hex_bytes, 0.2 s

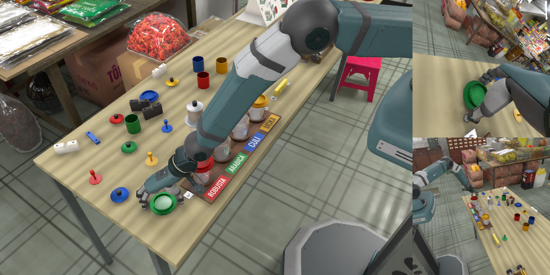R -158 761 496, -2 100 0, -100 -2 -7, 85, tips 15 -4 124, 24 97 126, 6 97 125. Base. Camera 775, -3 71 70, 100 5 0

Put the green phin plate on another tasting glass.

80080080080080080037E7FF84B8008007CD8018007C07FF800800800
